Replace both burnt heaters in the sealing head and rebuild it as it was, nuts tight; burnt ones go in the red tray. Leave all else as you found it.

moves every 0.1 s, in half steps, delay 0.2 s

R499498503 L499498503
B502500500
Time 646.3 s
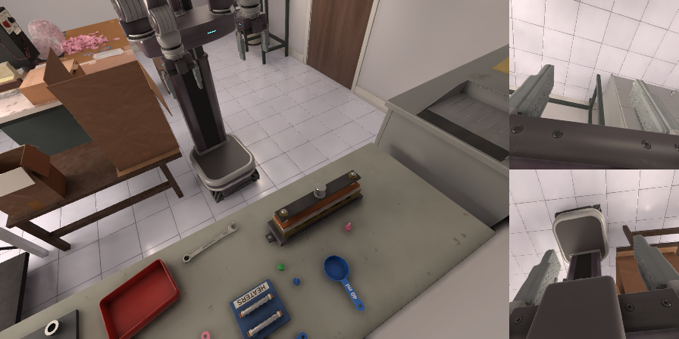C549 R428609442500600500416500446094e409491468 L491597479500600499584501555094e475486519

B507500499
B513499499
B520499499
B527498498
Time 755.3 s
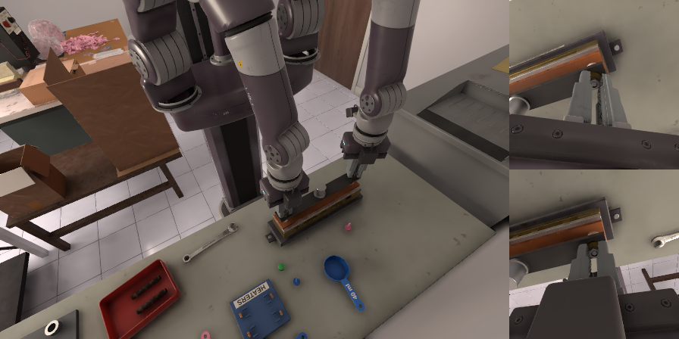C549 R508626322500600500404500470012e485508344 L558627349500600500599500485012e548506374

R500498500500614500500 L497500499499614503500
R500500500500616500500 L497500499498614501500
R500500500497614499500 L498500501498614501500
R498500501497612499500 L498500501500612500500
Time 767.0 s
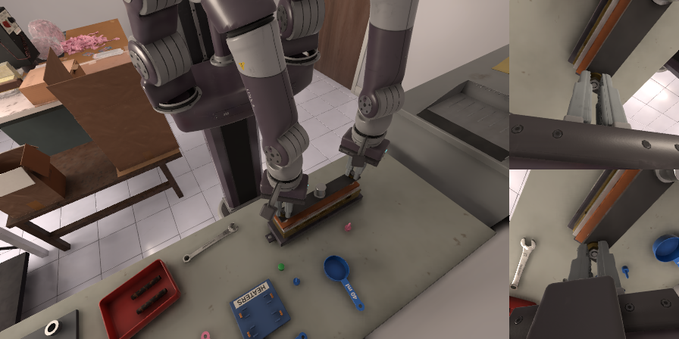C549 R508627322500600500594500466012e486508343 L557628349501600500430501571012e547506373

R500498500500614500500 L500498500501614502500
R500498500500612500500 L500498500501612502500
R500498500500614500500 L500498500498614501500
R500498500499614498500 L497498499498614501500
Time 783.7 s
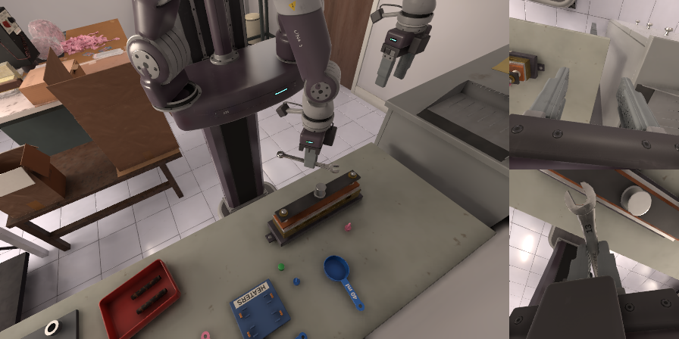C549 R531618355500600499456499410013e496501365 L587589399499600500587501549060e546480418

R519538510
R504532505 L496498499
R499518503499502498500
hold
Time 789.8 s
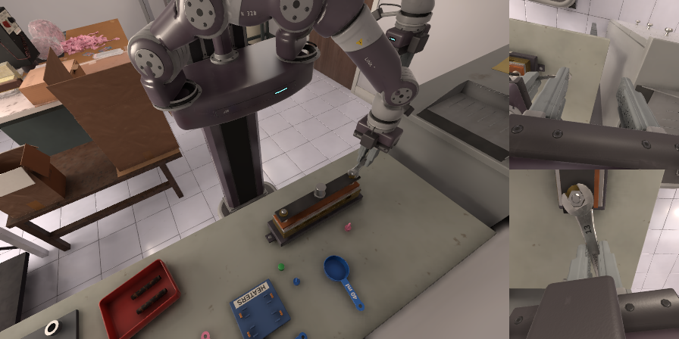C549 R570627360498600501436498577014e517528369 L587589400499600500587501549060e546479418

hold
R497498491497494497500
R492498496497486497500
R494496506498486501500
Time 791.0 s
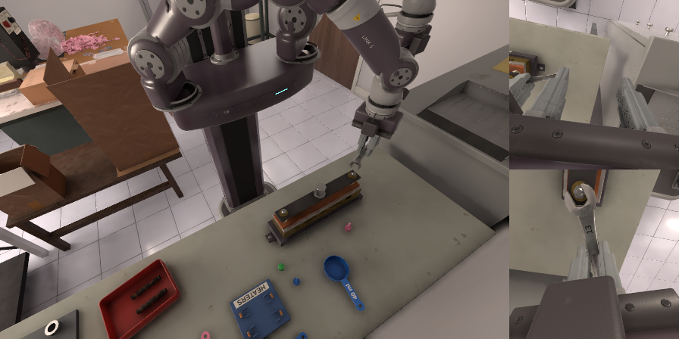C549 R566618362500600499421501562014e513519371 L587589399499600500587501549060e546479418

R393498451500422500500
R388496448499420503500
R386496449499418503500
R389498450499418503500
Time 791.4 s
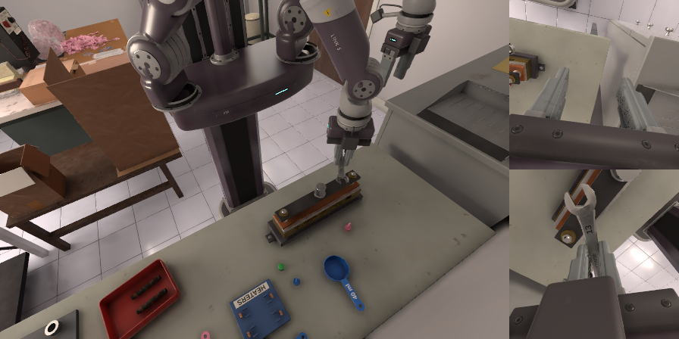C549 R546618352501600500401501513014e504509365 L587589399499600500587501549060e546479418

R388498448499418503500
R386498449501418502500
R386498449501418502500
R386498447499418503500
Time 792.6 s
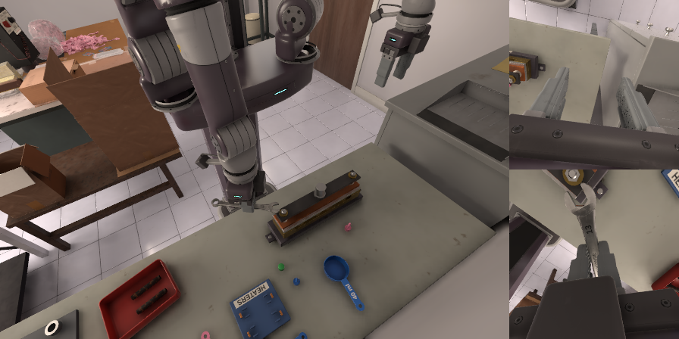C549 R486623324501600501484501401014e473499342 L587589399499600500587501549060e546480418

hold
hold
hold
R500500500
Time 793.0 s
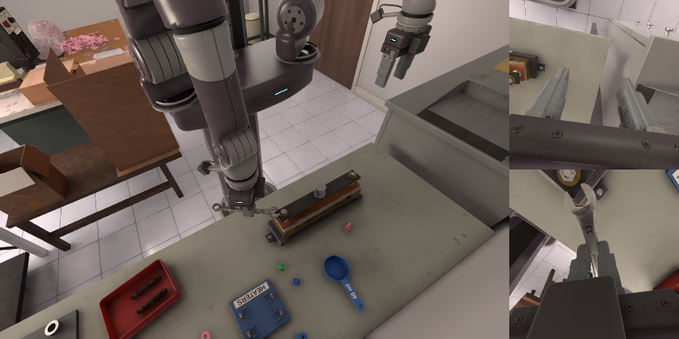C549 R486626324500600500484500401014e475503340 L587589399499600500587501549060e546479418

R503502501500498500500
R505504502
R507504502
R509502501
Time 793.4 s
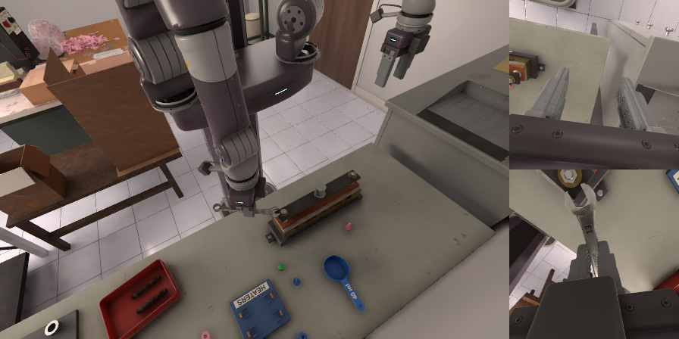C549 R487627324500600500485500401014e475503340 L587589399499600500587501549060e546480418

R510498503
R510498503
R513498502
R516498503
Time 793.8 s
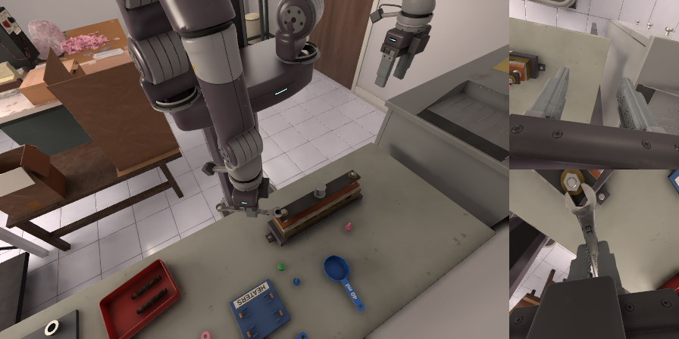C549 R488627324500600500484500401014e477504340 L587589399499600500587501549060e546480418

R512498504
R510498503
R505498502
R507498502
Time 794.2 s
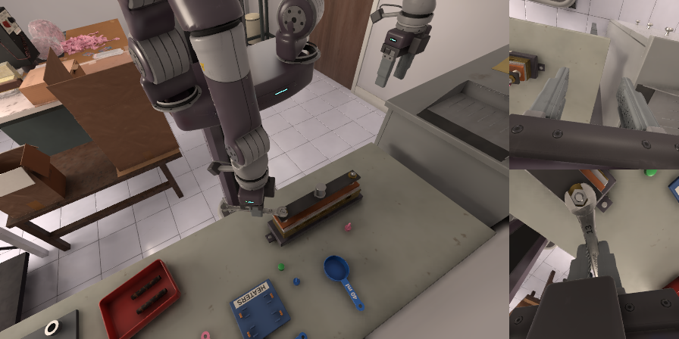C549 R492627324500600500485500401014e478505340 L587589399499600500587501549060e546480418

hold
hold
R508498510499514498500
R506498517499530498500
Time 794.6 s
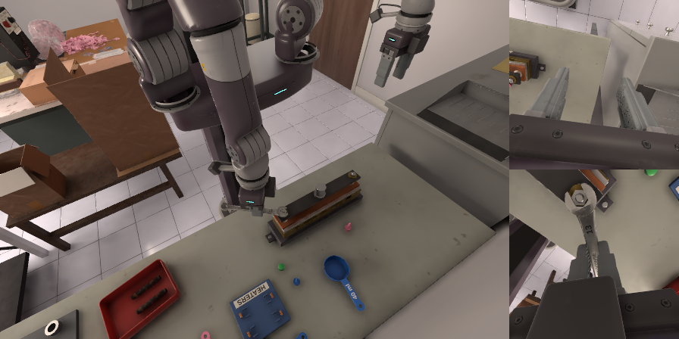C549 R492627324500600500484500401014e479505341 L587589399499600500587501548060e546480418

R507498519499534498500
R507498521499534498500
R509496520501534497500
R511496519501536497500
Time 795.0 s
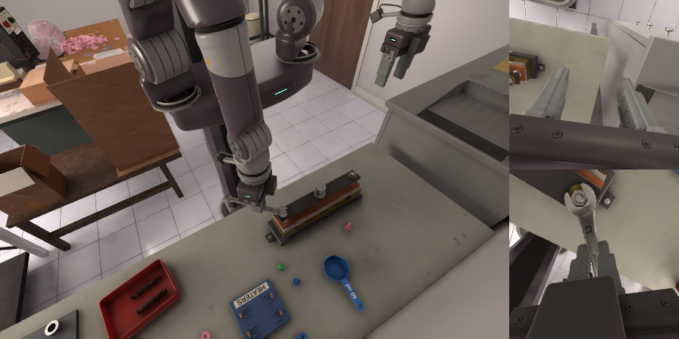C549 R493628327500600499463499407014e480504342 L587589399499600500587501549060e546480418

R512496517501536497500
R514496516501536497500
R514496516499536498500
R516498516499538498500
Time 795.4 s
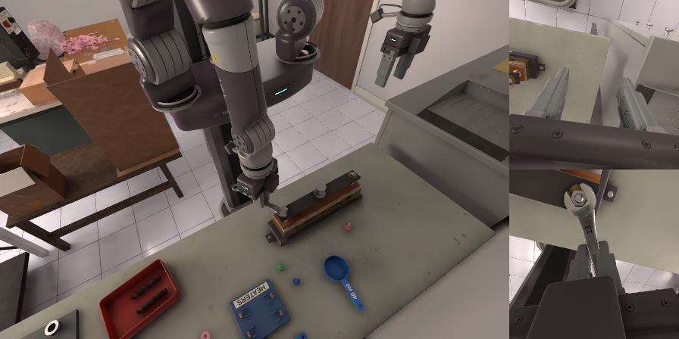C549 R495627331500600500440500420014e482504344 L587589399499600500587501549060e546480418

R517498513499538498500
R519498512501538497500
R520498510501538497500
R520498510499538498500
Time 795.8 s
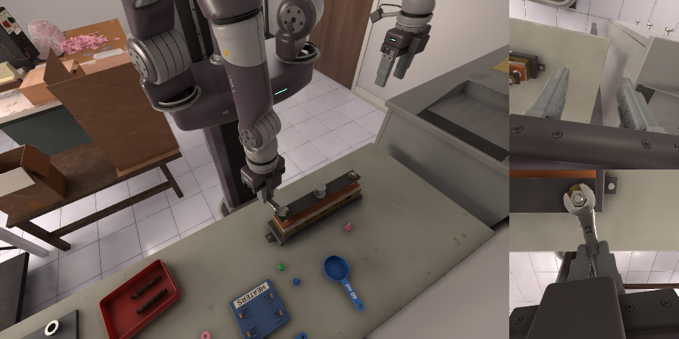C549 R497627334500600499420499440014e484504346 L587589399499600500587501549060e546479418

R522498507499538498500
R524498507499536498500
R523498505499536498500
R525498504501538496500
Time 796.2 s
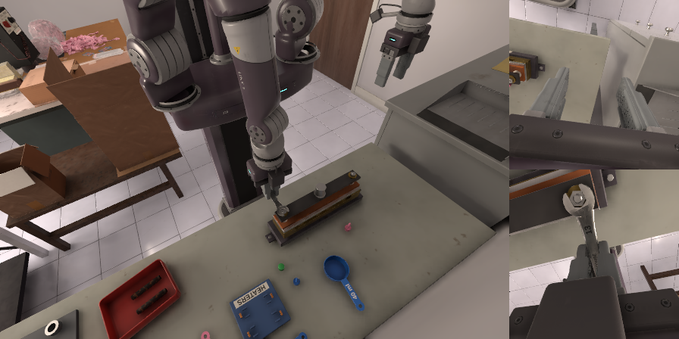C549 R501627337499600499407499463014e487504348 L587589399499600500587501549060e546479418

R526498501501538496500
R525498500499538496500
R527498497499538496500
R528498494499538496500
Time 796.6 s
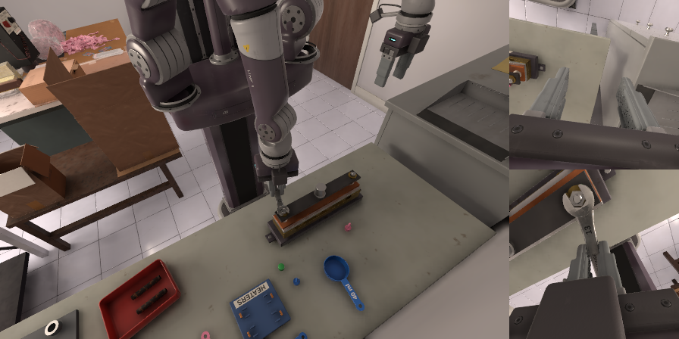C549 R505627338499600500401499488014e489505350 L587589399499600500587501549060e546479418

R529498492499538496500
R528498490499538496500
R524498489499530496500
R519498489498522494500
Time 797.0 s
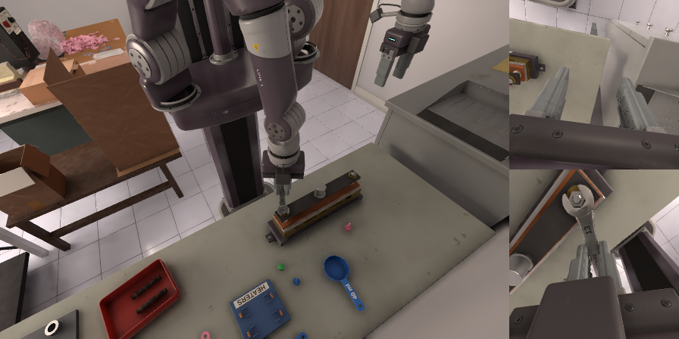C549 R509627338498600500401498513014e491505351 L587589399499600500587501549060e546480418

R518498490498518494500
R518498490497518497500
R517498488497518497500
R517498488496516495500
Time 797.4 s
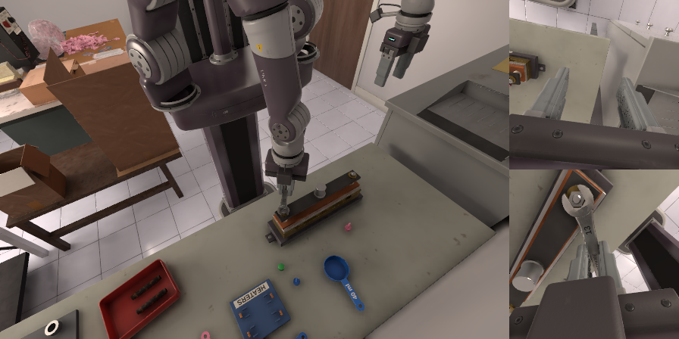C549 R511627338499600501403498525014e492506351 L587589399499600500587501549060e546480418

R517498488496518495500
R516498486496518495500
R516498486497518497500
R518498485497518497500
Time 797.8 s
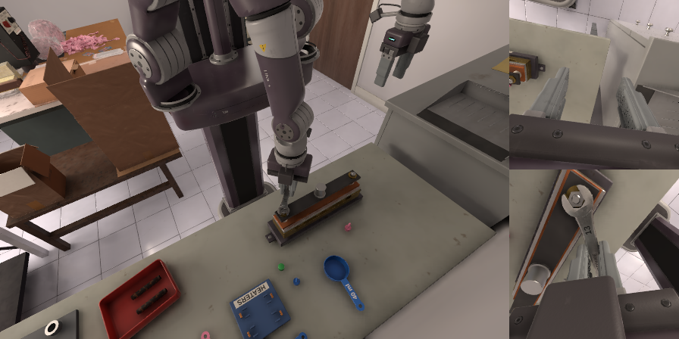C549 R512627338498600501406498534014e492506351 L587589399499600500587501549060e546480418

R518498485496516495500
R518498485498516494500
hold
hold
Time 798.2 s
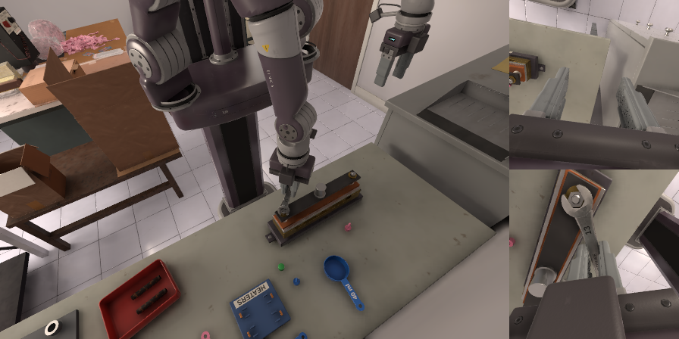C549 R513627337498600501409498541015e493507351 L587589399499600500587501549060e546480418

R512498485496508495500
hold
hold
R505498490497496497500
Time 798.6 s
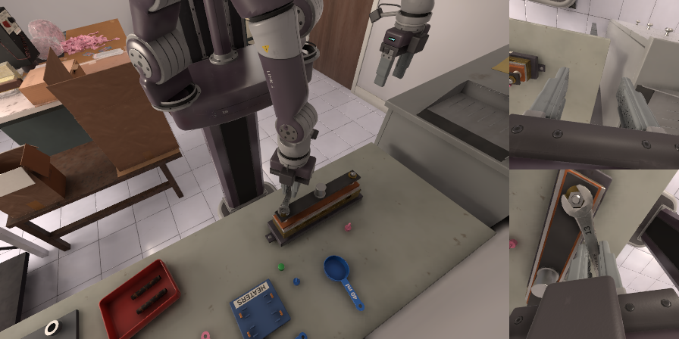C549 R514627337498600501410498543014e493507351 L587589400499600500587501549060e546480418

R498498494497486497500
R494496500497484497500
R490492508497486499500
R495480515499492498500
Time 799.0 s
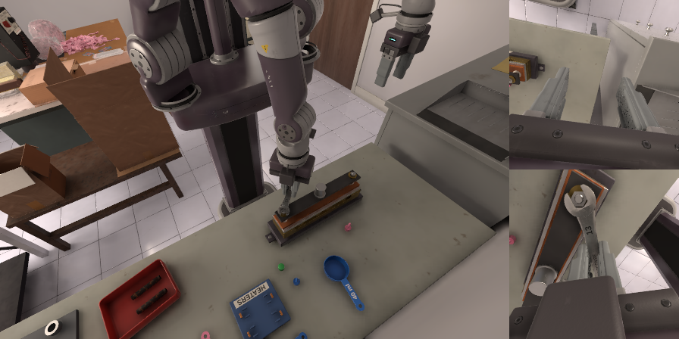C549 R514627337499600500408499539014e492507351 L587589399499600500587501549060e546480418

R495466517500496500500
R493458511500490500500
R485456501500480500500
R468472488500460500500
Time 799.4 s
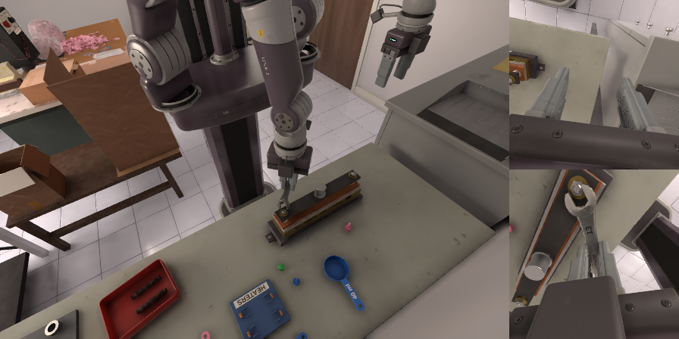C549 R512622340500600499405500531014e490503354 L587589399499600500587501549060e546480418

R450488479501438502500
R438498473501420502500
R427500468500404500500
R422498466500398500500
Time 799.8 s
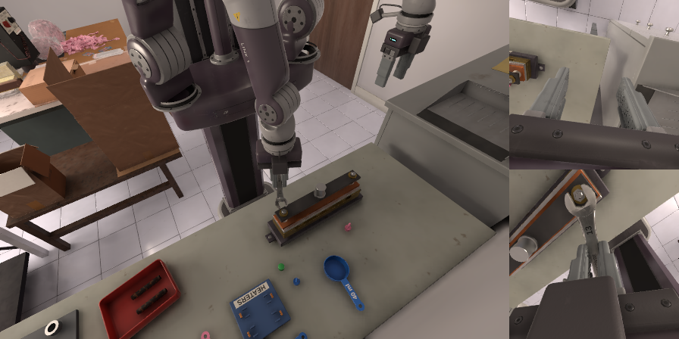C549 R505617337500600500400500493014e484497354 L587589399499600500587501549060e546480418

R422498466498398501500
R421500469499398503500
R422500466499396503500
R422498466498396501500
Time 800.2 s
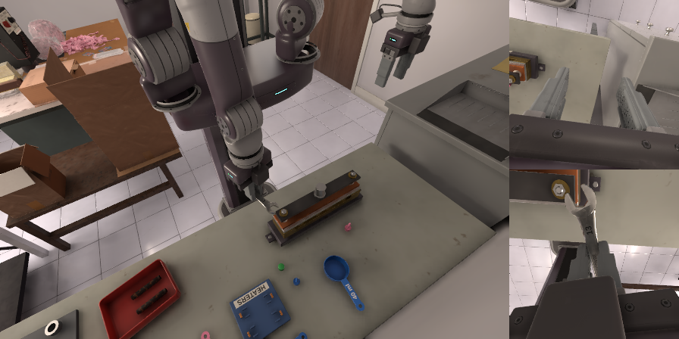C549 R488618330502600500434501425014e474495347 L587589399499600500587501549060e546480418

R420500467498396501500
R423502468499400503500
R427506468499404503500
R441524476498422501500
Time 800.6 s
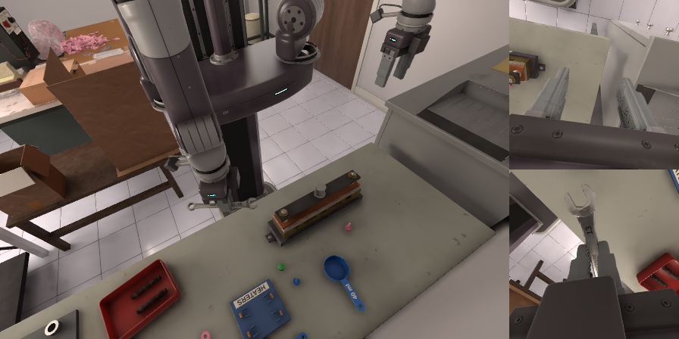C549 R472618322502600501507501400014e464495342 L587589399499600500587501549060e546480418

R455546482498442501500
R473576490499466503500
R486600496499486503500
R496604499498496501500e507596461 Le498500501
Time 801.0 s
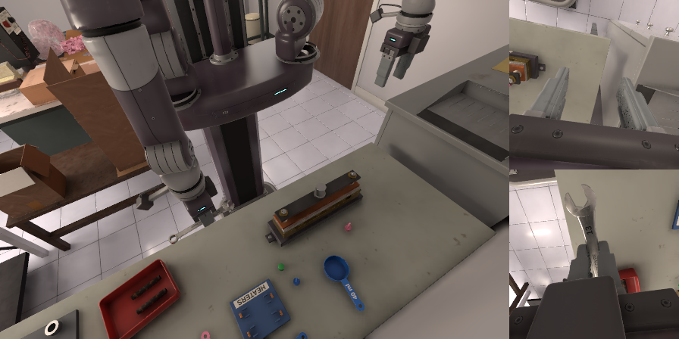C549 R460625317501600501557500418014e456499335 L587589399499600500587501549060e546480418

R499596503e502594487 Le500498500
R498572505e499574498 Le502498499
R499546504e498548501 Le502496499
R499528503e501530502 Le502496499
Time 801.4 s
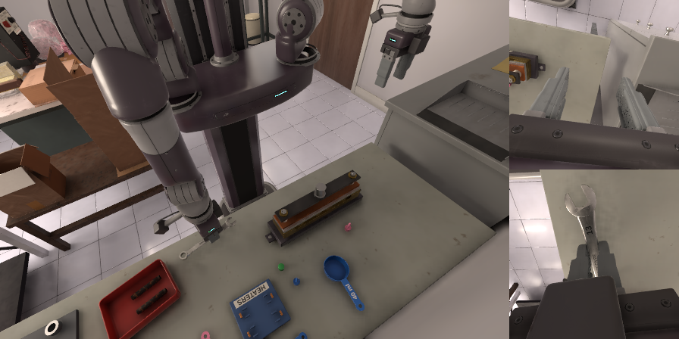C549 R459647316500600501560501420014e457520326 L587589399499600500587501549060e546479418

R499516503
hold
R500500500
hold
